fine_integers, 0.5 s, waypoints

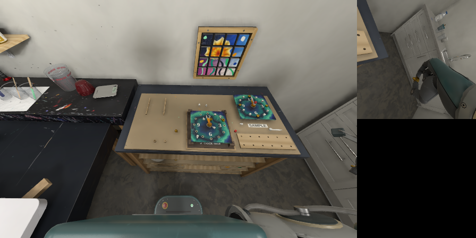R 231 -666 982, -31 -15 -94, 44 -90 0, 5, tips 18 32 106, 18 60 107, 6 45 63, -10 43 56, -22 42 50. Base. Head 0 54. Camera 124 -7 1454, 59 0 -81, 0 -100 0
23124,-66584,98172,29399,6898,-5226,502,1773,3225,10645,1814,5986,10741,636,4469,6312,-994,4307,5599,-2196,4176,5049,0,0,0,-14,9410

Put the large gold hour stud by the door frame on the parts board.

32300,-55698,97687,28118,11255,-3699,0,1699,3573,10495,2014,5186,10341,637,4477,6312,-1005,4329,5594,-2126,4078,5121,10,-9,0,-5,9412
